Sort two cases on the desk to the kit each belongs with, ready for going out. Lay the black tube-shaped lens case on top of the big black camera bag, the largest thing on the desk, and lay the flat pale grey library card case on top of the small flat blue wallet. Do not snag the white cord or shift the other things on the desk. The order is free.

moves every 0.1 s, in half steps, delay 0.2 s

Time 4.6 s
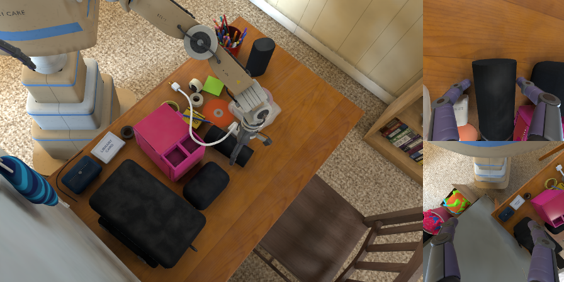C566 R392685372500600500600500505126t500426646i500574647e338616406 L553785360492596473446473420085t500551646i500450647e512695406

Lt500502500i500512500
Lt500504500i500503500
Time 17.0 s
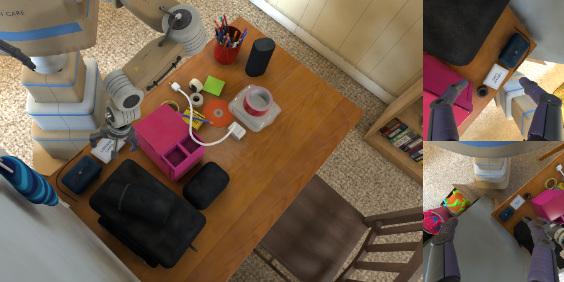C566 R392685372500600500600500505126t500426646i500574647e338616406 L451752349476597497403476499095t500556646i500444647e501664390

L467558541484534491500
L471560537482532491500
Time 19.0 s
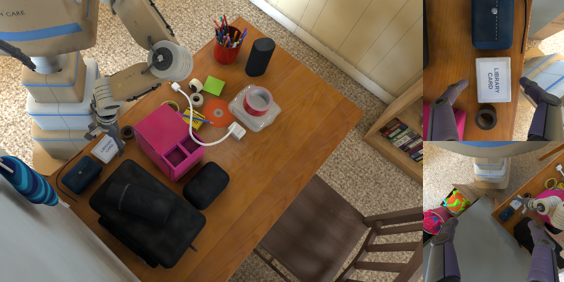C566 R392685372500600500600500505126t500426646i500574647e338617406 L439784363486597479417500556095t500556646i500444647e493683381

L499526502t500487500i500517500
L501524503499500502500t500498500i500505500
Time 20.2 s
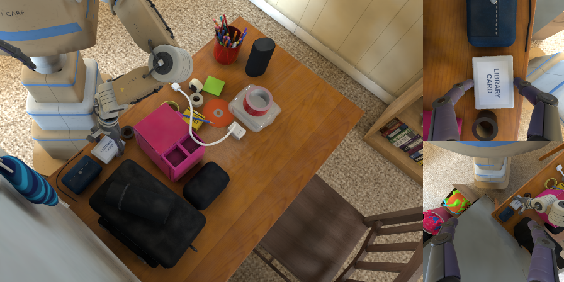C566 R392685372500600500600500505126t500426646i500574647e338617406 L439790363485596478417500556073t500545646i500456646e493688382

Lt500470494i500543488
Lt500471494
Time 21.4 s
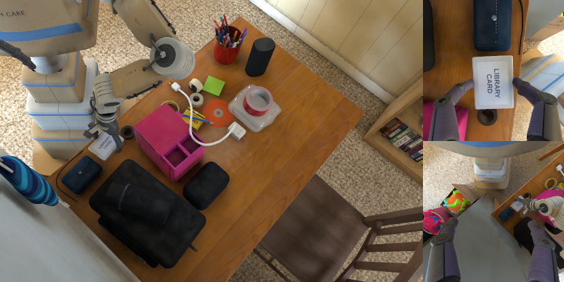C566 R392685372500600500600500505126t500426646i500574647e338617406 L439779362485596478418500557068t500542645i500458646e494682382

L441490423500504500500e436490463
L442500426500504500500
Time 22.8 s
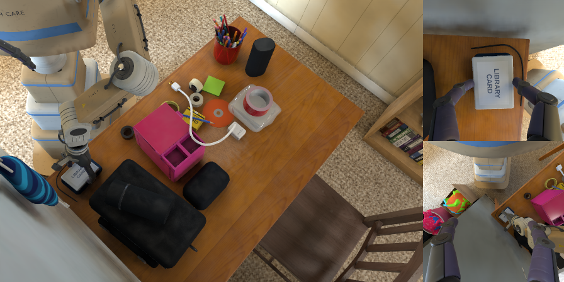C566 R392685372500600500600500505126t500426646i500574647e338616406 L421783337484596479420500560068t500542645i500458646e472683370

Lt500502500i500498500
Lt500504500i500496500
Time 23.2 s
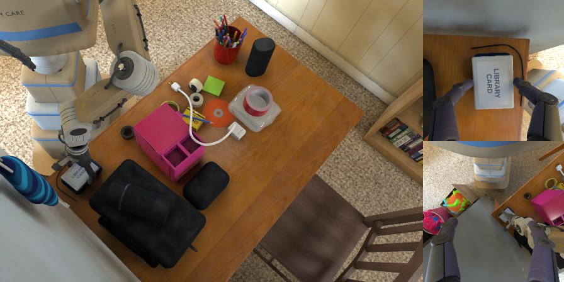C566 R392685372500600500600500505126t500426646i500574647e338617406 L421783337484596479420500560073t500545646i500455646e472683370

Lt500504500i500496500
Li500499500
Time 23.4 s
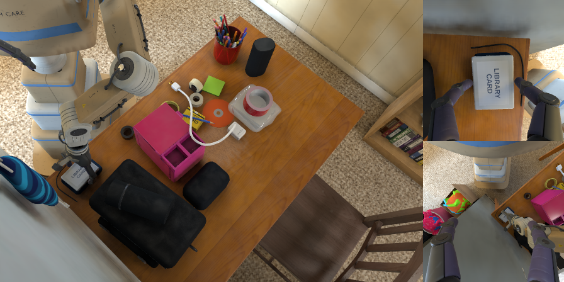C566 R392685372500600500600500505126t500426646i500574647e338617406 L421783337484596479420500560081t500549646i500451646e472683370

L499486502t500505500i500495500
L499468502
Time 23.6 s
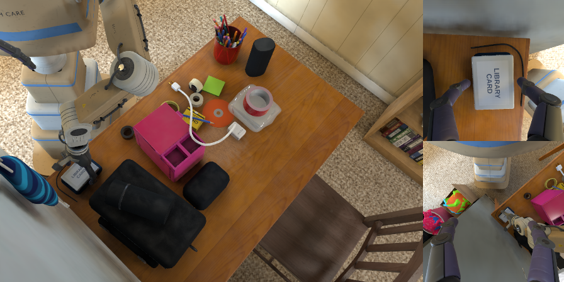C566 R392685372500600500600500505126t500426646i500574647e338616406 L421783337484596479420500560086t500552646i500449646e472683370

L500446504
L501428507t500501500
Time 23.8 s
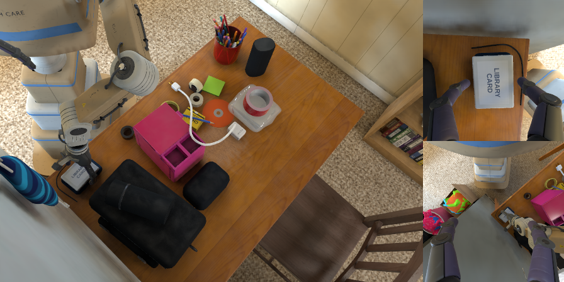C566 R392685372500600500600500505126t500426646i500574647e338616406 L421783337484596479420500560088t500553646i500448646e472682370

L505416512
L511408517
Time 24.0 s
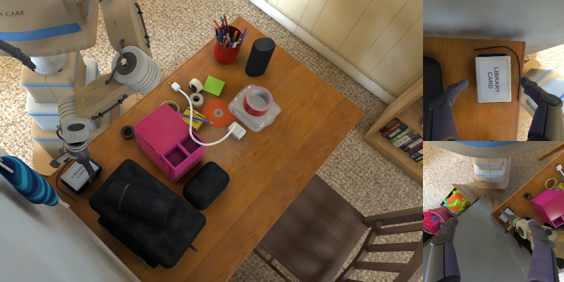C566 R392685372500600500600500505126t500426646i500574647e338616406 L421776338484596478420500560096t500557646i500445646e473679371

L516410520
L517424523
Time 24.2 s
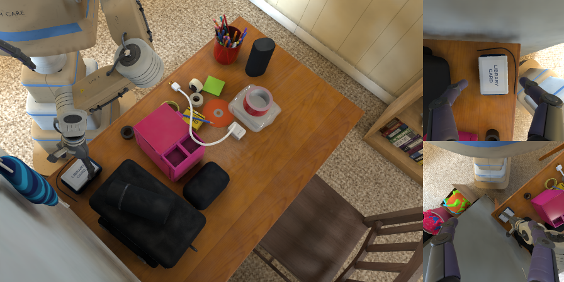C566 R392685372500600500600500505126t500426646i500574647e338616406 L422766339484596478420500560096t500556646i500444646e475673371

L514440521
L509456516
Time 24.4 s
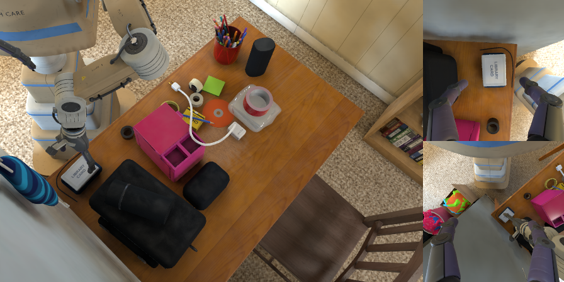C566 R392685372500600500600500505126t500426646i500574647e338616406 L424758341484596478420500560096t500556646i500444646e479667374

L506472510
L502486505
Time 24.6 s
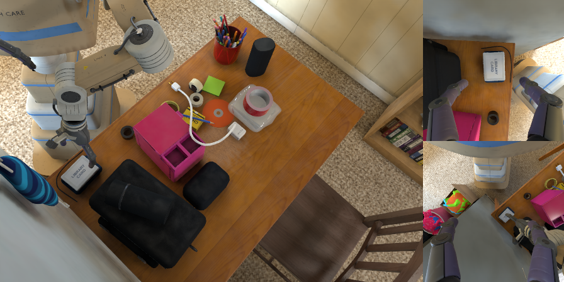C566 R392685372500600500600500505126t500426646i500574647e338616406 L425752343484596478420500560096t500556646i500444646e481663376

hold
hold
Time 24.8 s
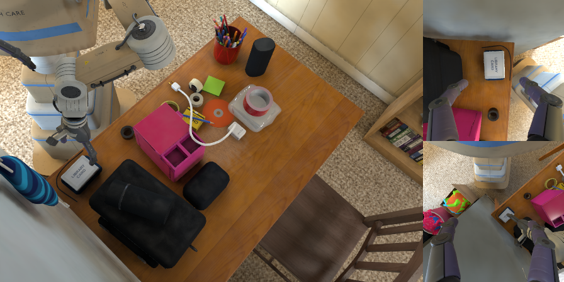C566 R392685372500600500600500505126t500426646i500574647e338616406 L426750344484596478420500560096t500556646i500444646e483661377

hold
hold
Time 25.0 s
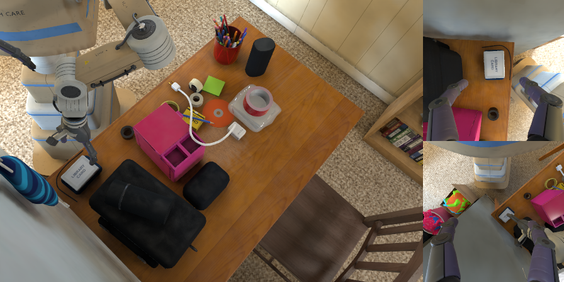C566 R392685372500600500600500505126t500426646i500574647e338616406 L426750344484596479420500560096t500556646i500444646e483661377

hold
hold
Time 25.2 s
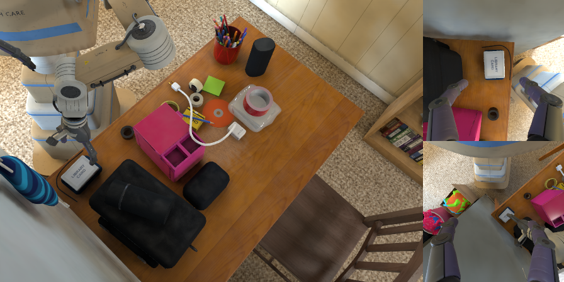C566 R392685372500600500600500505126t500426646i500574647e338616406 L426750344484596479420500560096t500556646i500444646e483661377

hold
hold
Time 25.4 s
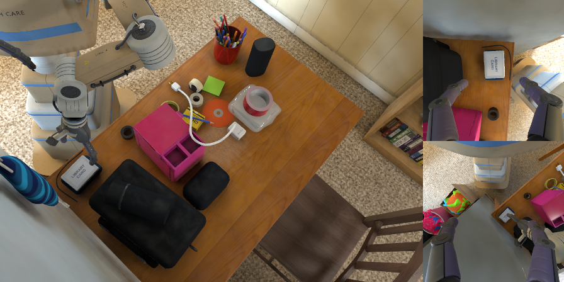C566 R392685372500600500600500505126t500426646i500574647e338616406 L426750344484596479420500560096t500556646i500444646e483661377

hold
hold
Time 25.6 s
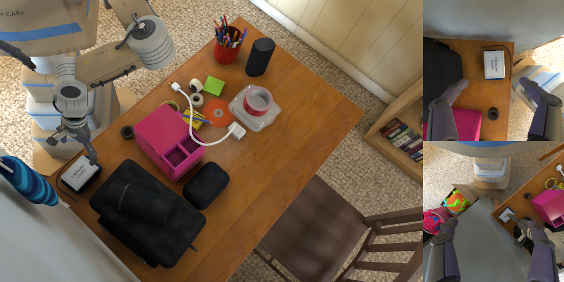C566 R392685372500600500600500505126t500426646i500574647e338616406 L426750344484596479420500560096t500556646i500444646e483661377

hold
hold
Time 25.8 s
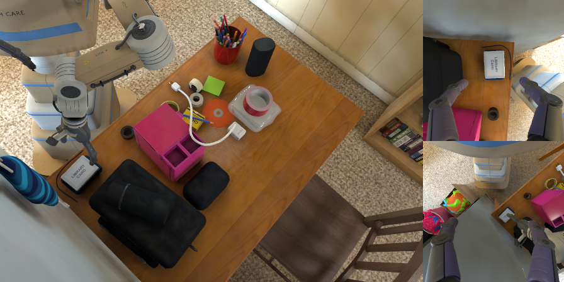C566 R392685372500600500600500505126t500426646i500574647e338616406 L426750344484596479420500560096t500556646i500444646e483661377

hold
hold
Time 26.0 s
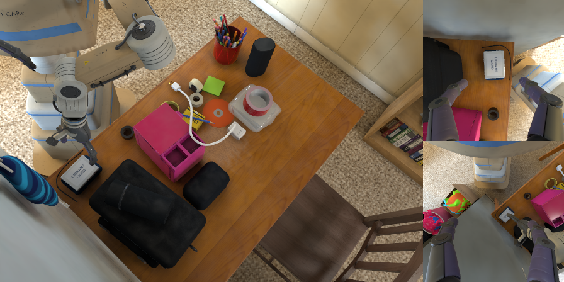C566 R392685372500600500600500505126t500426646i500574647e338616406 L426750344484596479420500560096t500556646i500444646e483661377

hold
hold
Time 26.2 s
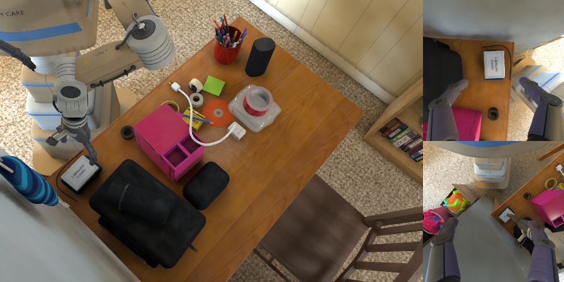C566 R392685372500600500600500505126t500426646i500574647e338616406 L426750344484596479420500560096t500556646i500444646e483661377

done
